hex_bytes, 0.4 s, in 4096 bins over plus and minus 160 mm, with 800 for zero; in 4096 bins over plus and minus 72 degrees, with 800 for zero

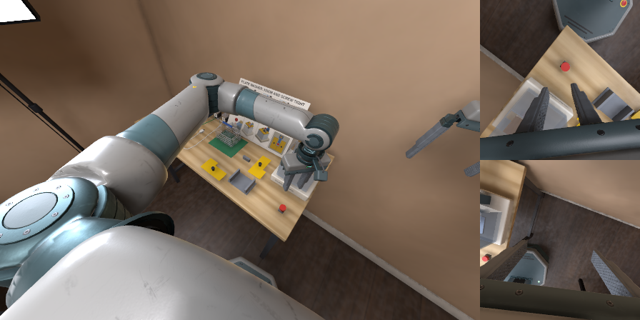R 575 363 286, 0 100 0, 88 0 -47, 128. L 193 519 297, 0 100 0, -99 0 -16, 44. Base. Head 28 51. Camera 678, 0 78 63, 100 0 0

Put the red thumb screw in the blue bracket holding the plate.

8008008008008008000008DD8DFA7E80080C674A85800800800800800
